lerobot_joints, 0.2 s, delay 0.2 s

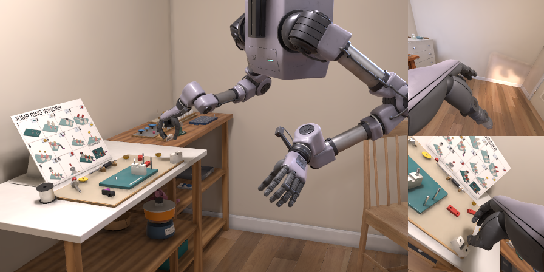R joints -39 38 129 -12 -74 66, 284 -458 131, -5 -17 -98, 79 -61 6, 31, tips 15 24 124, 22 69 125, 5 70 126, -11 40 66, -27 38 59. L joints -58 14 126 -68 -41 147, 243 363 164, 72 -6 -69, -24 -95 -17, 96, tips 15 12 123, 26 -105 124, 5 -106 125, -16 -106 122, -40 -102 103. Torso joints 622. Base. Camera 794 1479 619, -31 -92 -24, -95 33 -2
{"right_j1.pos": -38.8, "right_j2.pos": 38.3, "right_j3.pos": 129.0, "right_j4.pos": -12.1, "right_j5.pos": -73.8, "right_j6.pos": 66.0, "right_grip.pos": 32, "right_thumb_x.pos": 15.0, "right_thumb_y.pos": 23.9, "right_thumb_z.pos": 124.4, "right_index_x.pos": 22.5, "right_index_y.pos": 69.4, "right_index_z.pos": 125.2, "right_middle_x.pos": 5.0, "right_middle_y.pos": 70.0, "right_middle_z.pos": 125.7, "right_ring_x.pos": -11.3, "right_ring_y.pos": 40.4, "right_ring_z.pos": 66.1, "right_little_x.pos": -27.1, "right_little_y.pos": 37.9, "right_little_z.pos": 59.0, "left_j1.pos": -58.3, "left_j2.pos": 13.8, "left_j3.pos": 125.7, "left_j4.pos": -68.0, "left_j5.pos": -40.7, "left_j6.pos": 147.4, "left_grip.pos": 100, "left_thumb_x.pos": 15.0, "left_thumb_y.pos": 12.0, "left_thumb_z.pos": 123.1, "left_index_x.pos": 25.9, "left_index_y.pos": -105.4, "left_index_z.pos": 124.4, "left_middle_x.pos": 5.0, "left_middle_y.pos": -106.2, "left_middle_z.pos": 125.3, "left_ring_x.pos": -16.1, "left_ring_y.pos": -106.4, "left_ring_z.pos": 121.7, "left_little_x.pos": -39.7, "left_little_y.pos": -102.0, "left_little_z.pos": 103.2, "t1.pos": 622.3, "forward.pos": 0.0, "left.pos": 0.0, "turn_left.pos": 0.0}

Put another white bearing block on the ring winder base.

{"right_j1.pos": -25.1, "right_j2.pos": 22.5, "right_j3.pos": 114.4, "right_j4.pos": -20.3, "right_j5.pos": -89.0, "right_j6.pos": 64.4, "right_grip.pos": 32, "right_thumb_x.pos": 15.1, "right_thumb_y.pos": 24.4, "right_thumb_z.pos": 124.4, "right_index_x.pos": 22.3, "right_index_y.pos": 69.4, "right_index_z.pos": 125.2, "right_middle_x.pos": 5.0, "right_middle_y.pos": 70.0, "right_middle_z.pos": 125.7, "right_ring_x.pos": -11.4, "right_ring_y.pos": 40.4, "right_ring_z.pos": 66.2, "right_little_x.pos": -27.2, "right_little_y.pos": 37.9, "right_little_z.pos": 59.1, "left_j1.pos": -58.3, "left_j2.pos": 13.6, "left_j3.pos": 125.6, "left_j4.pos": -68.2, "left_j5.pos": -40.6, "left_j6.pos": 147.4, "left_grip.pos": 100, "left_thumb_x.pos": 15.0, "left_thumb_y.pos": 11.9, "left_thumb_z.pos": 123.1, "left_index_x.pos": 25.9, "left_index_y.pos": -105.4, "left_index_z.pos": 124.4, "left_middle_x.pos": 5.0, "left_middle_y.pos": -106.2, "left_middle_z.pos": 125.3, "left_ring_x.pos": -16.1, "left_ring_y.pos": -106.4, "left_ring_z.pos": 121.7, "left_little_x.pos": -39.7, "left_little_y.pos": -102.0, "left_little_z.pos": 103.2, "t1.pos": 622.4, "forward.pos": -0.1, "left.pos": 0.0, "turn_left.pos": 0.0}
